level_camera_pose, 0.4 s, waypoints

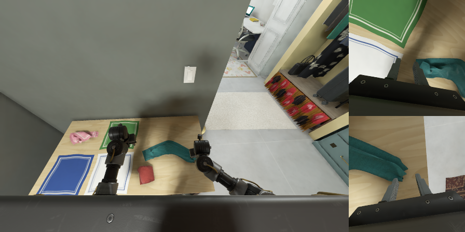R 154 767 267, 8 99 15, 99 -10 11, 45. L -291 729 325, -3 99 14, 97 0 23, 33. Base. Head 0 52. Camera 1632, 0 79 61, 100 0 0
R539692317508599515599490511045 L427682331497599514597500523033 B500500500 E500500

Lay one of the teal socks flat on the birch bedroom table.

R537695318502600509599499484045
